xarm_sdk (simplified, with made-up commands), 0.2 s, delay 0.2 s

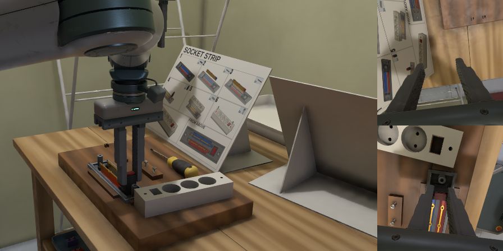R 536 -194 77, 0 0 -100, -99 -14 0, 23. L 720 163 294, 0 0 -100, -99 -12 0, 56. Base. Camera 276 -952 463, 44 84 -32, 89 -45 5
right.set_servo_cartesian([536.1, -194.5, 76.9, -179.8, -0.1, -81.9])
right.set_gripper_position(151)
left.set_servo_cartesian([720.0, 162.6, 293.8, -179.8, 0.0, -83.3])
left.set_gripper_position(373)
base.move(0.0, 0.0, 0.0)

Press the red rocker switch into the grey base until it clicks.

right.set_servo_cartesian([535.9, -194.3, 65.5, -179.9, 0.0, -81.9])
right.set_gripper_position(87)
left.set_servo_cartesian([720.0, 162.6, 293.8, -179.8, -0.1, -83.3])
